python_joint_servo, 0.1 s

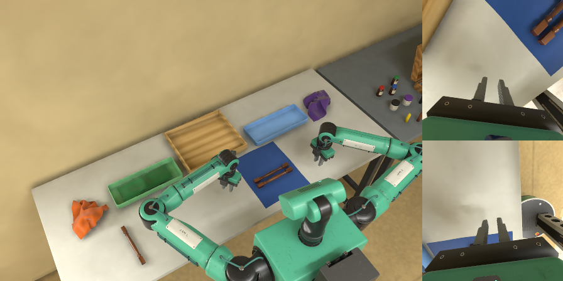R joints 97 80 -95 124 -88 91 -49, 441 -401 68, 0 0 -100, -100 -5 0, 21. L joints 89 28 -86 109 90 -93 26, 513 55 74, 0 -1 -100, -82 -57 0, 26. Torso joints 555. Base. Camera -326 536 1566, 58 -28 -77, -46 -89 -2
right.servo_j([1.692, 1.402, -1.665, 2.163, -1.537, 1.581, -0.860])
right.gripper.move(0.021)
left.servo_j([1.552, 0.487, -1.499, 1.907, 1.569, -1.626, 0.456])
left.gripper.move(0.026)
torso.move(0.555)
base.move(0.000, 0.000, 0.000)

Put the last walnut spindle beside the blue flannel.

right.servo_j([1.691, 1.402, -1.665, 2.164, -1.538, 1.580, -0.860])
left.servo_j([1.543, 0.613, -1.489, 1.969, 1.571, -1.638, 0.509])
